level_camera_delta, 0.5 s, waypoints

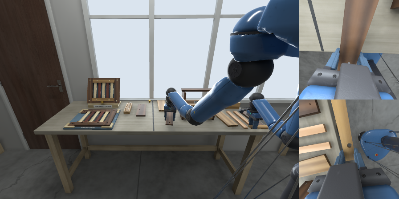R 754 560 844, 18 98 0, 0 0 -100, 31. L 158 559 944, 0 100 0, 99 0 -16, 56. Base. Camera 648, 0 38 92, 100 0 0

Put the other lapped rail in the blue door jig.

R500501503499500500469 L500501503500500500490 B507515502
